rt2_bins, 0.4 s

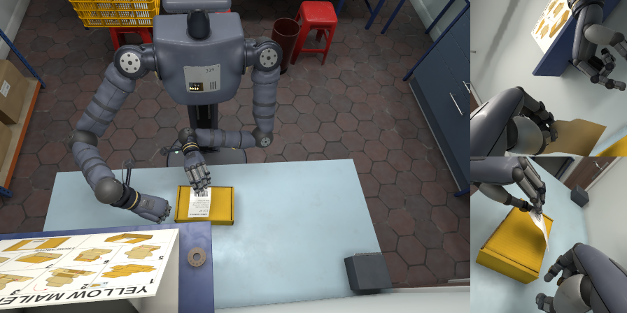R 514 -192 141, 0 0 -100, 29 96 0, 10, tips 15 29 124, 15 64 125, 6 44 74, -10 40 66, -22 39 60. L 457 -56 161, 87 24 -44, -47 7 -88, 0, tips 15 -43 124, 20 -55 126, 4 -52 125, -12 -47 121, -28 -50 109. Base. Camera 799 -30 1071, -44 12 -89, 15 99 6

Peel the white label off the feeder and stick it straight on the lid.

0 128 128 128 128 128 128 229 128 128 128 128 128 128 128 128 128 128 128 128 128 128 128 127 125 123 155 125 117 255 128 128 128 128 128 128 128 128 128 128 128 128 128 128 128 128 128 128
